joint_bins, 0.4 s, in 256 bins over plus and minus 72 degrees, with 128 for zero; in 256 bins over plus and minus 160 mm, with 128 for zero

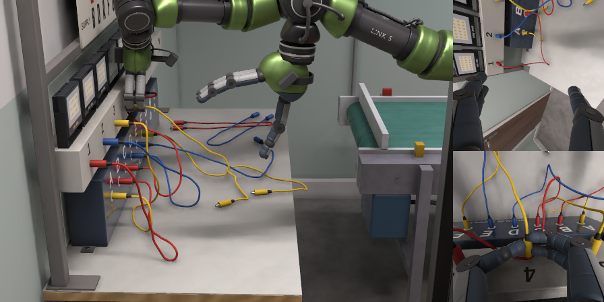R joints -27 32 65 -36 -107 -73, 612 -17 193, 5 6 -100, -7 100 6, 4, tips 0 -12 126, 12 8 130, -12 10 130. L joints 6 -26 140 0 -109 0, 389 252 260, 71 7 -70, -70 -7 -71, 126, tips 0 75 145, 12 -74 147, -12 -74 147. Torso joints 733. Base. Camera 336 1356 645, 6 -93 -37, -100 -6 -2

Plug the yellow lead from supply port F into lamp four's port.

129 131 123 128 130 129 0 128 128 128 128 128 128 128 128 128 128 129 127 128 128 128 255 128 128 128 128 128 128 128 128 128 128 128 128 128
